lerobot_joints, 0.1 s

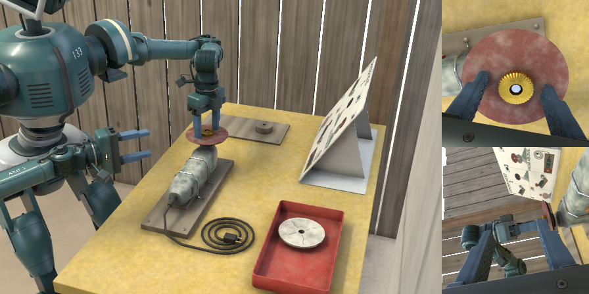R joints 57 41 -85 128 -23 -16 -8, 365 79 198, 34 94 -1, 0 0 -100, 50. L joints 50 73 -42 127 -93 104 -129, 346 316 144, 0 0 -100, -5 100 0, 63. Torso joints 360. Base. Camera 1330 -626 858, -61 62 -49, 71 70 0
{"right_j1.pos": 56.6, "right_j2.pos": 40.5, "right_j3.pos": -85.4, "right_j4.pos": 128.5, "right_j5.pos": -22.9, "right_j6.pos": -16.4, "right_j7.pos": -7.7, "right_grip.pos": 46, "left_j1.pos": 49.8, "left_j2.pos": 73.2, "left_j3.pos": -41.6, "left_j4.pos": 126.8, "left_j5.pos": -92.9, "left_j6.pos": 103.7, "left_j7.pos": -128.6, "left_grip.pos": 58, "t1.pos": 360.0, "forward.pos": 0.0, "left.pos": 0.0, "turn_left.pos": 0.0}

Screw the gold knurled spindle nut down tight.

{"right_j1.pos": 56.6, "right_j2.pos": 40.5, "right_j3.pos": -85.4, "right_j4.pos": 128.4, "right_j5.pos": -22.9, "right_j6.pos": -16.4, "right_j7.pos": -7.7, "right_grip.pos": 46, "left_j1.pos": 49.8, "left_j2.pos": 73.3, "left_j3.pos": -41.6, "left_j4.pos": 126.7, "left_j5.pos": -92.9, "left_j6.pos": 103.7, "left_j7.pos": -128.7, "left_grip.pos": 64, "t1.pos": 360.0, "forward.pos": 0.0, "left.pos": 0.1, "turn_left.pos": 0.0}
